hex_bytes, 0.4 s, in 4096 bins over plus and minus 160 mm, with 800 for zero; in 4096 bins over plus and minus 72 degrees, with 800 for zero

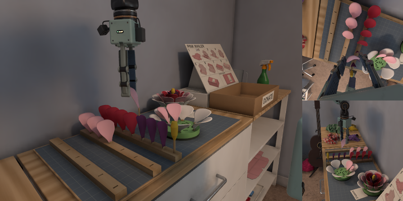R -68 102 570, -1 100 0, 21 0 98, 50. Base. Camera 1108, -1 25 97, 100 3 0

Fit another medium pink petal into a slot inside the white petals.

4F1A2B7FC80D81544CA49800800800
